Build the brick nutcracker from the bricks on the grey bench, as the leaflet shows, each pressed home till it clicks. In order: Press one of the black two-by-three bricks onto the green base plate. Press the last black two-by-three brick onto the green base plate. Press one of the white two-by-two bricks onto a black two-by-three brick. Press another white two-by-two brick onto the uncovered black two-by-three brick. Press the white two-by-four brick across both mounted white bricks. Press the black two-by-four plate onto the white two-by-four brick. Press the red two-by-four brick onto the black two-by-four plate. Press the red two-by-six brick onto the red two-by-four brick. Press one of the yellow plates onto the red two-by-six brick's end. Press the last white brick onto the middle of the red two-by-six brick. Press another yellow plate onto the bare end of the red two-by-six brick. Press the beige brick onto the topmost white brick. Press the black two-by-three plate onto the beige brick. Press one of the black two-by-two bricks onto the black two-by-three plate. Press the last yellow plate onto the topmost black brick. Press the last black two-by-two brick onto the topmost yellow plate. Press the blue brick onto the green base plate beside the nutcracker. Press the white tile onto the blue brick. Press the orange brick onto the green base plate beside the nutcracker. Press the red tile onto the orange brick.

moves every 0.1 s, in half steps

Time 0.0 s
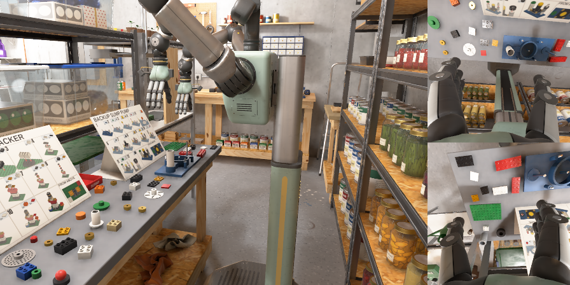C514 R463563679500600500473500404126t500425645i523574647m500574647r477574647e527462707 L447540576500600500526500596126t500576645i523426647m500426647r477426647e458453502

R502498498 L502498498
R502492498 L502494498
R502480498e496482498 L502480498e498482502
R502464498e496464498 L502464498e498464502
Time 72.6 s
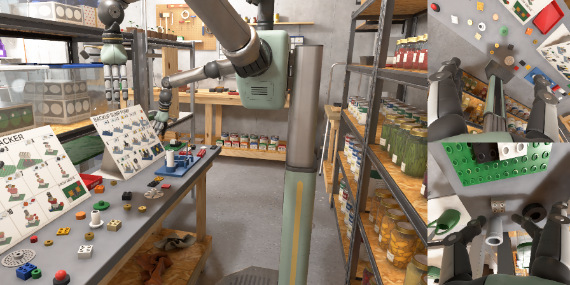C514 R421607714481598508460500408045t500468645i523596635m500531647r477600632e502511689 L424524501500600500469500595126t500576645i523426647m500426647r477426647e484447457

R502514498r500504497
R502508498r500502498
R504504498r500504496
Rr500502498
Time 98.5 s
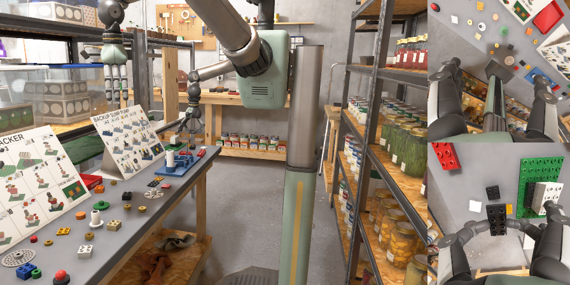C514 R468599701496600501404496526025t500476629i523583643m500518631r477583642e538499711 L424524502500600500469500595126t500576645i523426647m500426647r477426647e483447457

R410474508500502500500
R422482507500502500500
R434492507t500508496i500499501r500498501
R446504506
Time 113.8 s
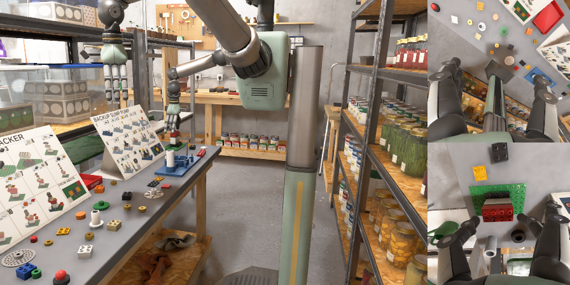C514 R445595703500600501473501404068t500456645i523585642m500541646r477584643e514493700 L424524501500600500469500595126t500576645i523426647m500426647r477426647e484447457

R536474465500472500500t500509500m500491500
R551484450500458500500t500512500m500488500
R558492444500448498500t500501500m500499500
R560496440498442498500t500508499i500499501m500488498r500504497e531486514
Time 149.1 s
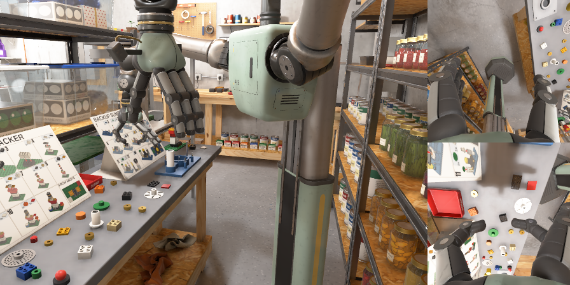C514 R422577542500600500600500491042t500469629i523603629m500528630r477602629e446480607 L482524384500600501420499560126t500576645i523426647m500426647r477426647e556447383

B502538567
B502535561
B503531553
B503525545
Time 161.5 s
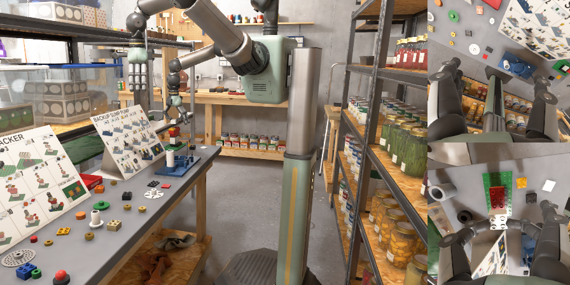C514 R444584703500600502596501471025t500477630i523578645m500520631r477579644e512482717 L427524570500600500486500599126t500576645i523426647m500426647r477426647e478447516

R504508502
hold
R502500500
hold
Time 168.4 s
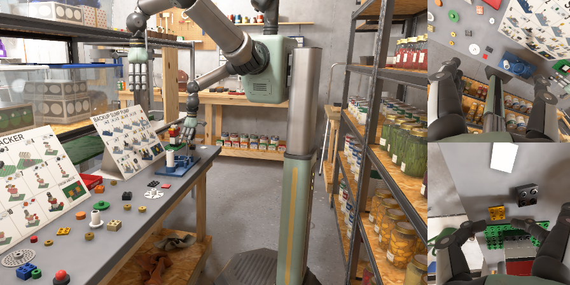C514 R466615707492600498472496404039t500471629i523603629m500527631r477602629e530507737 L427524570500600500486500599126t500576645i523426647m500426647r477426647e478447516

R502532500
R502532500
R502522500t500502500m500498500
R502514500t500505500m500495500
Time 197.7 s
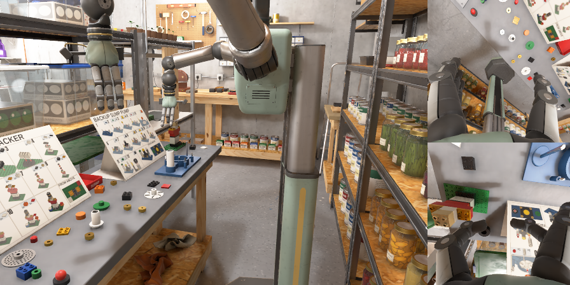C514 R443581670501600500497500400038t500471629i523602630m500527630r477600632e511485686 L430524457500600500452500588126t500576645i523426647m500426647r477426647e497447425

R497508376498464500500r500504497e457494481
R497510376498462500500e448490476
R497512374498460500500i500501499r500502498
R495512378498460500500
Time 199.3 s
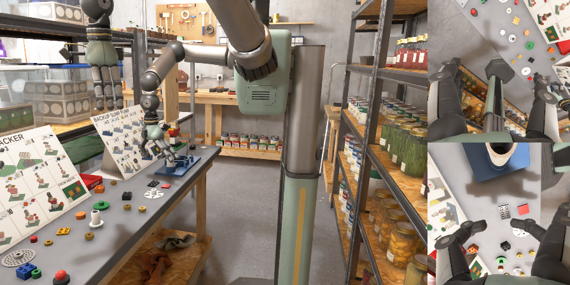C514 R440599564503600499590497458038t500471629i523601630m500527630r477603629e458489628 L430524457500600500452500588126t500576645i523426647m500426647r477426647e497447425

R499546434500480500500e479534429
R501552454498484500500i500502498e488534445
R500548476498488500500e493532464
R501540492498492502500
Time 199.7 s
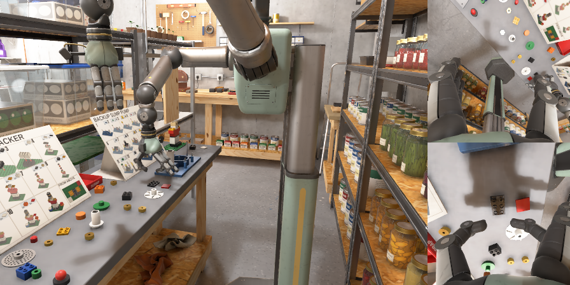C514 R440609554504600500595496468038t500471629i523601631m500527630r477603629e455496615 L430524457500600501452500588126t500576645i523426647m500426647r477426647e497447425

R502530500498496502500
R502520502
R502510502
R502504502500500500500
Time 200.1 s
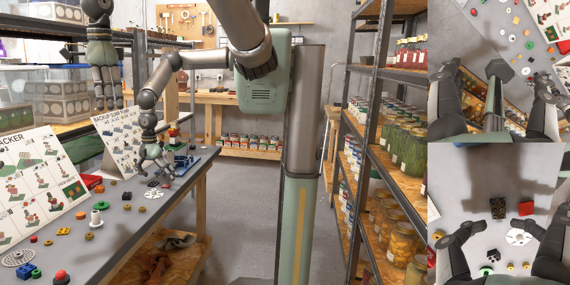C514 R440614555504600499595496469038t500471629i523601631m500527630r477603629e455500614 L430524457500600501452500588126t500576645i523426647m500426647r477426647e497447425

hold
R502500502
hold
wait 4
R502498504
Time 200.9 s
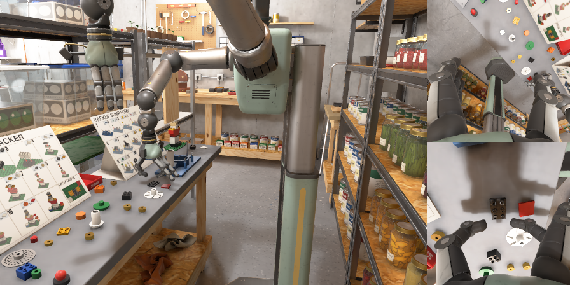C514 R440614555504600499595496469038t500471629i523601631m500527630r477603629e455500614 L430524457500600501452500588126t500576645i523426647m500426647r477426647e497447425

hold
hold
hold
R500504504
R500510504
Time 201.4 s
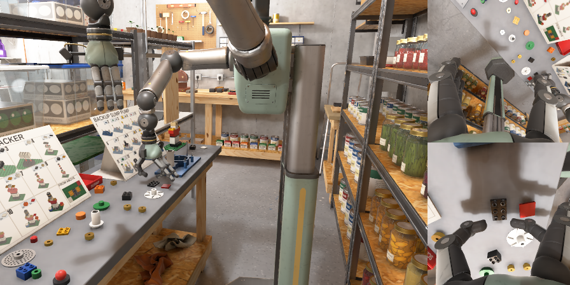C514 R439615555504600499595496469038t500471629i523601631m500527630r477603629e455500614 L430524457500600501452500588126t500576645i523426647m500426647r477426647e497447425

R500522502500498502500
R500530502
R502530502
R502524502t500502500i500502498m500499500
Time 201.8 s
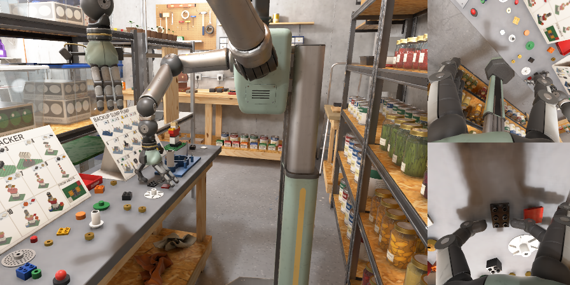C514 R439621555503600499595497470038t500471629i523601631m500527630r477603629e455504613 L430524457500600501452500588126t500576645i523426647m500426647r477426647e497447425

R502514502t500506500m500495500
R502506502
Ri500502498m500495500
Rt500503500m500495500
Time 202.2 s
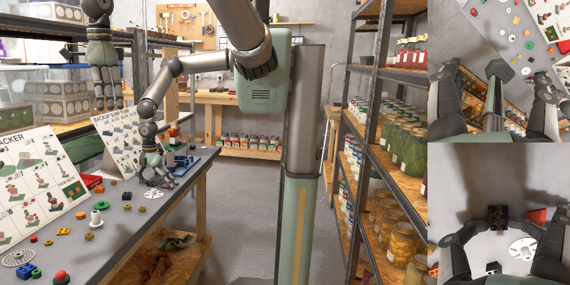C514 R439623555503600499595497470028t500476629i523600631m500521630r477603629e456506612 L430524457500600501452500588126t500576645i523426647m500426647r477426647e497447425

Rm500495500
Rt500499499m500498499
Rt500501498i500500499m500496498r500496503
Ri500499501r500494505
R502498502t500504499i500499501m500495499r500494505
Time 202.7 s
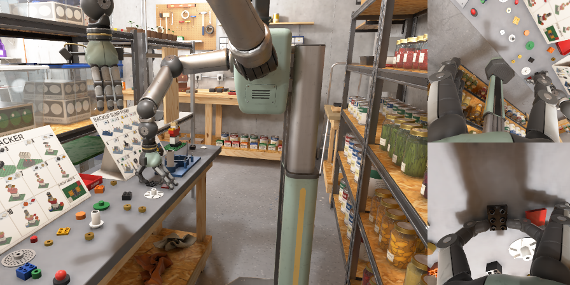C514 R439623555503600499595497470026t500476628i523598634m500520630r477598632e456506612 L430524457500600501452500588126t500576645i523426647m500426647r477426647e497447425

R502484502t500503499i500499500m500495499r500495504
R502468502r500495503
R502452502500504500500t500504499i500499501m500494498r500496503
R502436504500508500500i500494504m500493497r500496503
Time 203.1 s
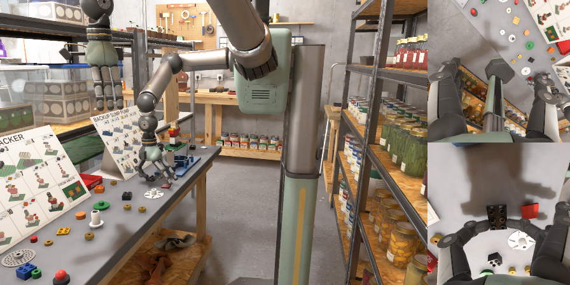C514 R439615555503600499595497468025t500476629i523597634m500519631r477593636e455502614 L430524457500600501452500588126t500576645i523426647m500426647r477426647e497447425

R503416510500512500500t500505498m500492497r500496503
R503404520500516500500t500506497i500495503m500491496r500495503e506440532
R505400540500522498500t500507497i500494504m500490496r500495503e512434553
R506404562500526498500i500494504m500489495r500495503e521440569
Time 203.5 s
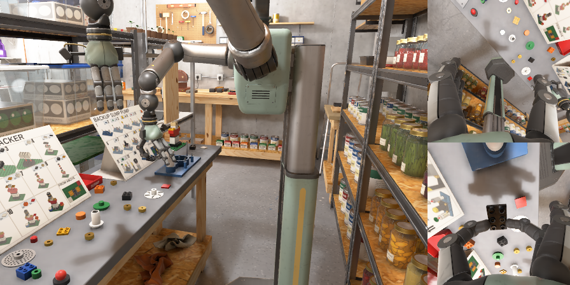C514 R439593562503600499589497455025t500476629i523589639m500519631r477588640e457489623 L430523457500600501452499588126t500576645i523426647m500426647r477426647e497447425

R506422584500528500500t500508497i500493504m500488495r500495503e530454582
R507440602500530500500m500488494r500494503e541464595
R508452612500532498500t500509496i500496502m500487493
R510464616500532498500i500495502r500495502
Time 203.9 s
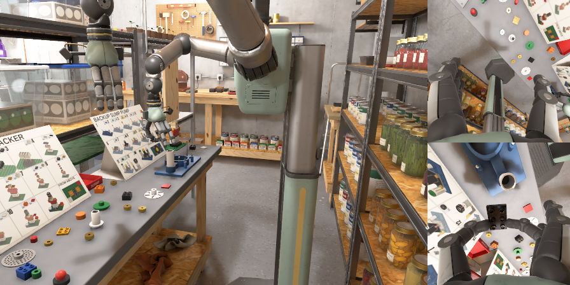C514 R440581584502600498576497435025t500477629i523583643m500519631r477582643e466480644 L430524457500600501452500588126t500576645i523426647m500426647r477426647e497447425

R508474618500534500500
R508480618502536500500
R508484620502536498500i500498501r500498501e565496576
R508486620502536498500e567496567
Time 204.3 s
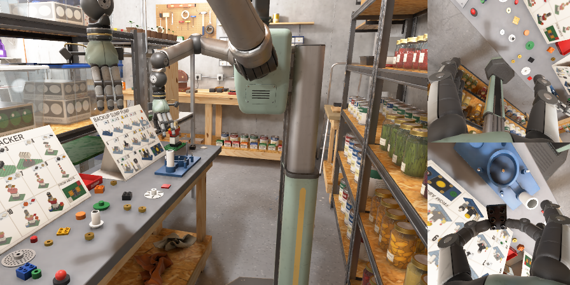C514 R441577610502600498556497417025t500477629i523579644m500519631r477579644e480479664 L430524457500600501452499588126t500576645i523426647m500426647r477426647e497447424

R508490620500536500500e571504563
R509490622500538500500e570506555
R509492622502538500500
R506494620502536500500
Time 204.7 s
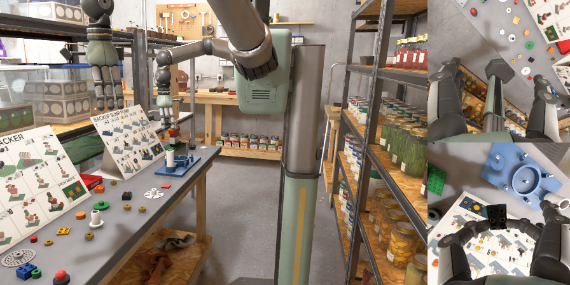C514 R442575637502600497530497405025t500477629i523578645m500519631r477578645e496480678 L430524457500600501452500588126t500576645i523426647m500426647r477426647e497447425

R508496620502534500500
R508496620502534500500
R508498620502534500500
R508498618502532500500e535508516
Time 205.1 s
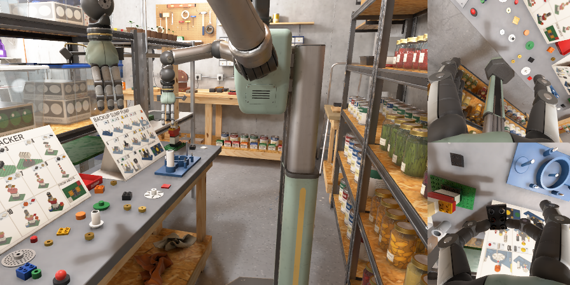C514 R443575664501600497504497400025t500477629i523578645m500519631r477578645e509484685 L430524457500600500452500588126t500576645i523426647m500426647r477426647e497447425

R508500616502530500500e525506510
R506500610502528500500e512506505
R507502602502524500500e504502502
R507502596502520500500
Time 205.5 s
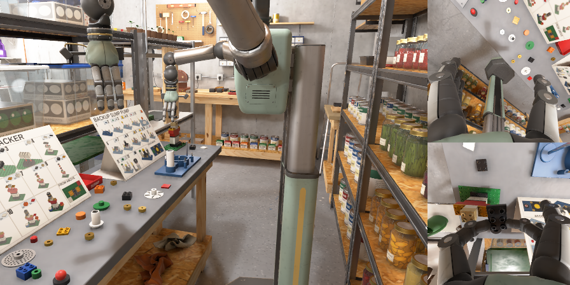C514 R444576688501600497484497401025t500477629i523578645m500519631r477578645e513485687 L430524457500600500452500588126t500576645i523426647m500426647r477426647e497447425

R506502582502516502500
R507504568502514500500
R506508552502510500500
R503512536502506500500
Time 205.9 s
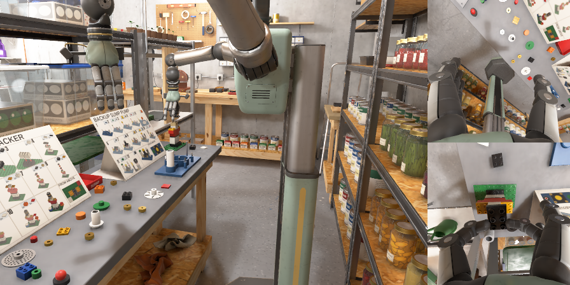C514 R444578703501600497475497403025t500477629i523578645m500519631r477578645e512486686 L430524457500600500452500588126t500576645i523426647m500426647r477426647e497447425

R503514518
R502512504
R502508498
R502502498
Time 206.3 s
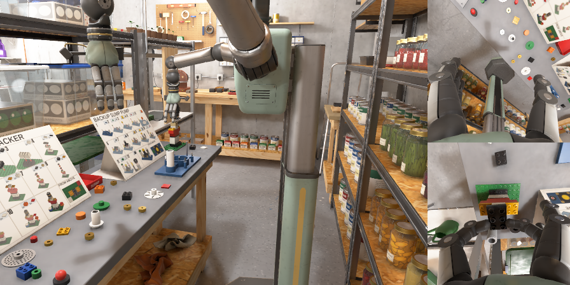C514 R444580704501600497474498403025t500477629i523578645m500519631r477578645e511487686 L430524457500600500452500588126t500576645i523426647m500426647r477426647e497447425

hold
R502498498
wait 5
R502496496
hold
R502498496
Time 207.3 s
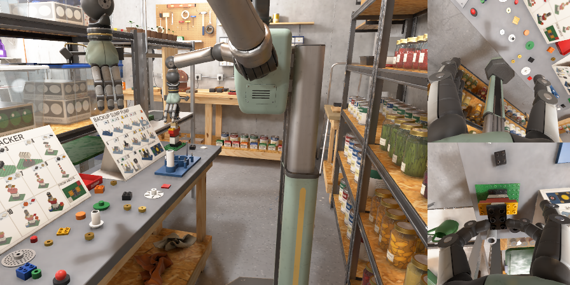C514 R444580704501600498475498403025t500477629i523578645m500519631r477578645e511487686 L430524457500600500452500588126t500576645i523426647m500426647r477426647e497447425

hold
hold
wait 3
R502504500500506502500t500510495m500484492
R500510500500510502500t500511495m500484491
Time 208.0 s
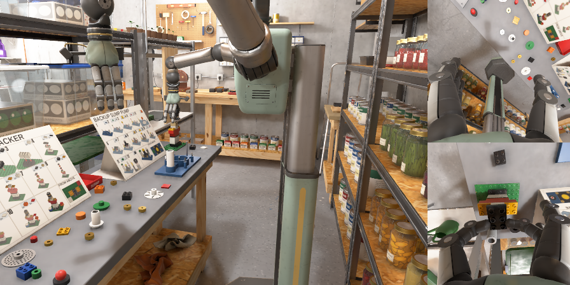C514 R444581704500600498473498404025t500477629i523578645m500519631r477578645e512488686 L430524457500600500452500588126t500576645i523426647m500426647r477426647e497447425

R502512498500506500500
R502510498
R502508498
R502506498t500512494m500482490
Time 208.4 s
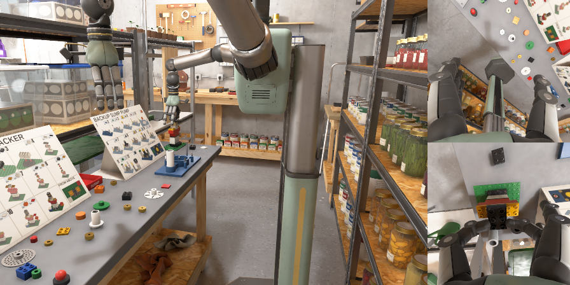C514 R444584704501600497470498405025t500477630i523578645m500519631r477578645e511489686 L430524457500600500452500588126t500576645i523426647m500426647r477426647e497447425

R502506498
R504508500m500481489
R504512500
R506518502500502498500
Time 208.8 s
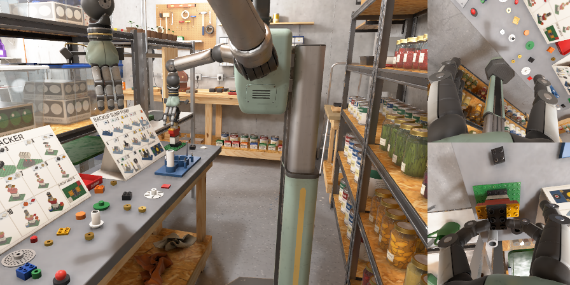C514 R444585704500600498470498405025t500476630i523578645m500519630r477578645e511489686 L430524457500600500452500588126t500576645i523426647m500426647r477426647e497447425

R506520504
R508522503
hold
R508520503498500498500
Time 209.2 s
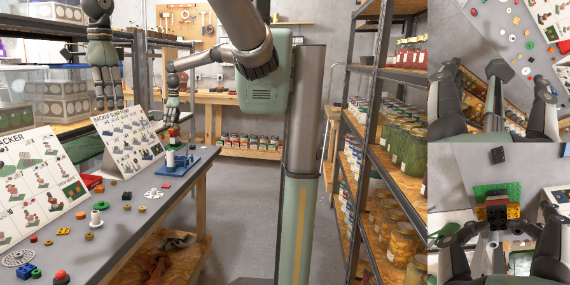C514 R444586704500600498469498405026t500476628i523578645m500520629r477578645e510490686 L430524457500600501452499588126t500576645i523426647m500426647r477426647e496447425

hold
hold
R506506502t500509497m500485495
R504496498500500500500t500503499m500494499
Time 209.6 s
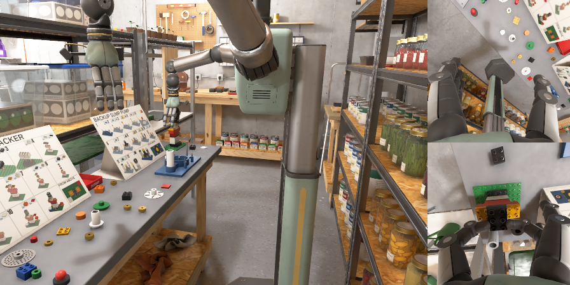C514 R444586704501600497470498405025t500476628i523578645m500520629r477578645e509490686 L430524457500600501452500588126t500576645i523426647m500426647r477426647e496447425

R502494498t500500499m500499500
Rt500499499m500501499
hold
R504492498t500498500m500502500
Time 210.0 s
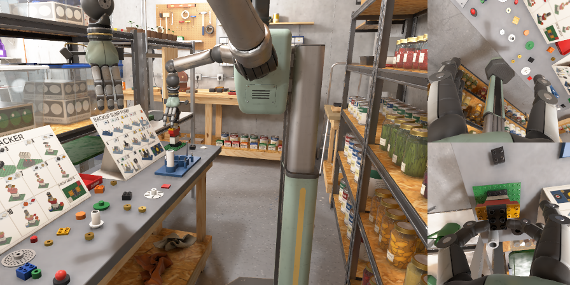C514 R444585704501600497469498405026t500476628i523578645m500520629r477578645e510490686 L430523458500600500452500588126t500576645i523426647m500426647r477426647e497447425

R502482498t500496501i500508496m500505501r500508496
R502472496t500495501i500514493m500507501r500514493
R501466486500502502500i500514492m500506501r500514492e504484500
R500468470500504502500t500500501i500513491m500501501r500513491
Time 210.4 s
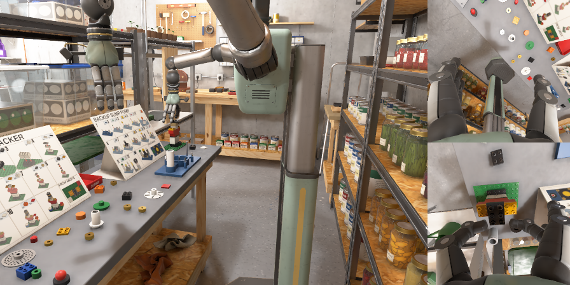C514 R444580703500600497469497405036t500472629i523590639m500526630r477590639e512488686 L430524457500600500452500588126t500576645i523426647m500426647r477426647e497447425

R496480446500508500500t500498500i500511491m500503500r500512491
R493492424500510500500t500498500i500509493m500503500
R490500409500512500500r500506495
R489504397500514500500i500503498
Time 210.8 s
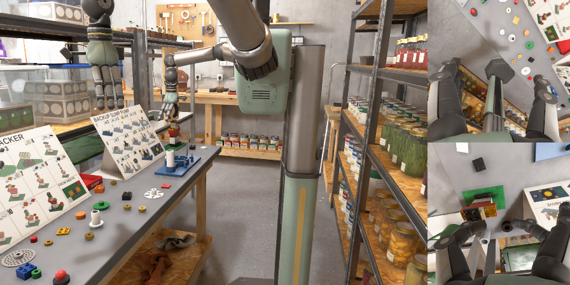C514 R442578688500600498462498407041t500470629i523601630m500528630r477601630e513487687 L430523457500600500452500588126t500576645i523426647m500426647r477426647e497447425

R488504387500516500500e473494490
R488504383500518500500e463490485
R486504381498520500500e452494479
R488506381498522500500e450498477
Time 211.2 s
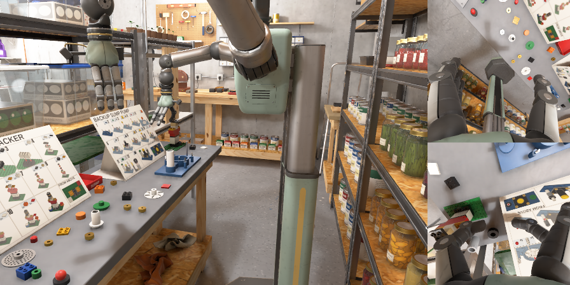C514 R439579662500600498450498413042t500470629i523602630m500529630r477602629e506486684 L430524457500600500452500588126t500576645i523426647m500426647r477426647e497447425

R486506381500524500500e442500472
R486508383500524500500e437500466
R488508381498524500500e433498459
R488508381498524500500e433500455
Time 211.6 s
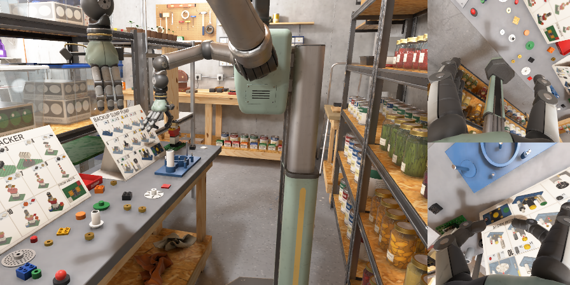C514 R436581636500600499435499424042t500470629i523602630m500529630r477602629e493485676 L430524457500600500452500588126t500576645i523426647m500426647r477426647e497447425

R488508381500524502500e428496445
R486508381500524502500e425486433
R486508383500526500500e427490427
R488510383500526500500e431504425
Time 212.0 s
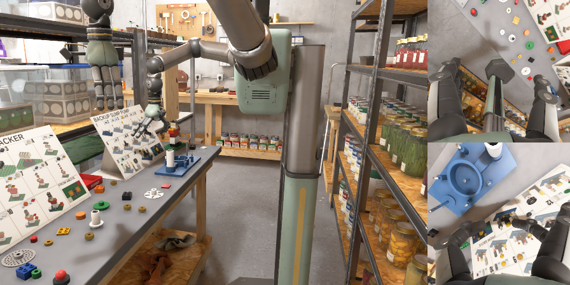C514 R433584609499600499422499438042t500470629i523602630m500529630r477602629e477483662 L430524457500600500452500588126t500576645i523426647m500426647r477426647e497447425

R488510385498526500500e436514422
R486510385498524500500e440516414
R486512383500524500500e443516408
R488512383500524502500e449510395
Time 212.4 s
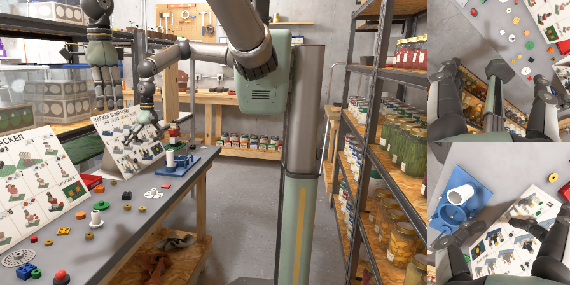C514 R430586583500600499411500454042t500470629i523602630m500529630r477602629e464486643 L430524457500600500452500588126t500576645i523426647m500426647r477426647e497447425

R488514383500524502500e456502393
R486514383500524502500e464506390
R488516387500522500500e472522392
R488520387498520500500e480528389
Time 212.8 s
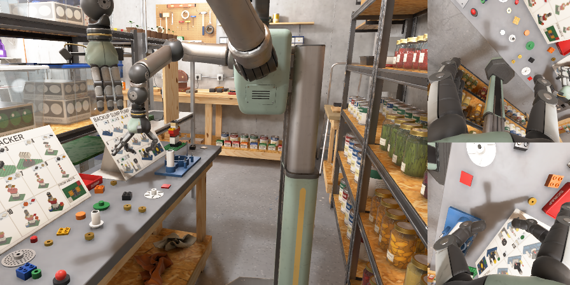C514 R427590556500600500404500470042t500470629i523602630m500529630r477602629e456489618 L430524457500600500452500588126t500576645i523426647m500426647r477426647e497447425

R486524393498518502500
R489526395498518502500
R491530404500516502500
R490536418500512502500
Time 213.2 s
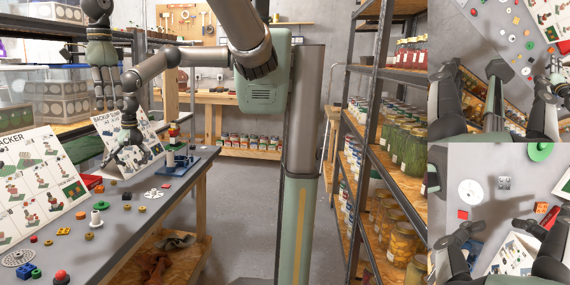C514 R425596533500600500401500484042t500470629i523602630m500529630r477602629e455496594 L430524457500600500452500588126t500576645i523426647m500426647r477426647e497447425

R494544438498510502500
R497546460498508502500
R498544478500506502500
R499538490500506502500
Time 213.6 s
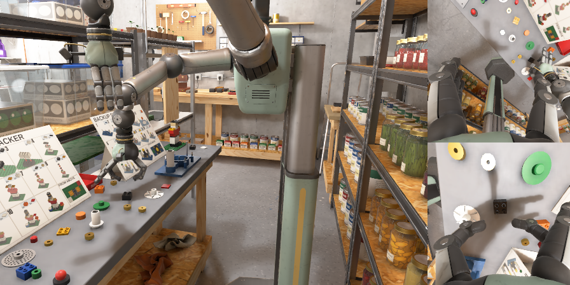C514 R423607522500600500400500491042t500470629i523602630m500529630r477602629e459505580 L430524457500600500452500588126t500576645i523426647m500426647r477426647e497447425

R502528498
R502518502
R502508502
hold
